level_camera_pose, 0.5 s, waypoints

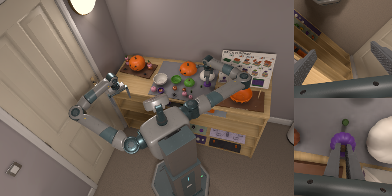R 254 1492 1323, 0 100 0, 31 0 95, 12. L -467 1288 1062, 0 100 0, -87 0 -49, 128. Base. Camera 1581, -16 76 63, 98 20 0
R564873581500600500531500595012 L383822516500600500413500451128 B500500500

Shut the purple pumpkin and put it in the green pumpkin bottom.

R514867584500600500533500594000
